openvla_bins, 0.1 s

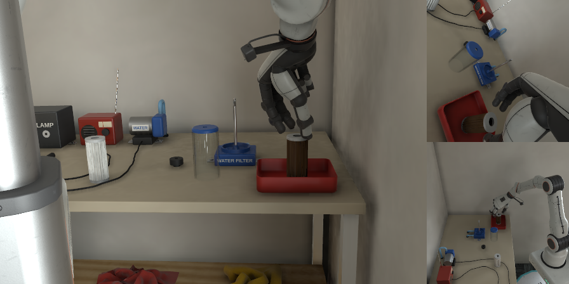R 167 -33 916, 35 87 34, -33 -22 92, 61, tips 21 25 176, 34 107 178, 9 108 178, -14 57 87, -31 56 80. Camera 1131, -4 -97 -25

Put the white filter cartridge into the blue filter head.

116 116 127 129 136 130 116 128 128 128 128 128 128 128 128 128 128 128 129 128 128 128
